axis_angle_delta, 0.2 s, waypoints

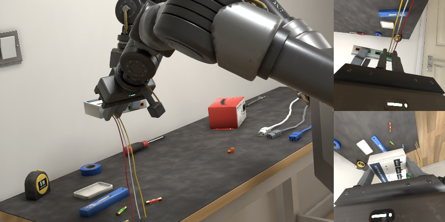R 508 -354 1053, 24 12 -96, -49 87 -1, 81. L 537 -266 1049, 38 -67 -64, 87 49 1, 14. Camera 471 913 1300, -4 -98 -22, -99 7 -12

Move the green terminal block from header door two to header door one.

right position: -0.1 0.1 0.1; rotation: 0.30 0.07 0.95 0.8; gripper: 7.1
left position: 0.1 -0.1 0.1; rotation: -0.75 -0.56 -0.36 0.3; gripper: 0.0
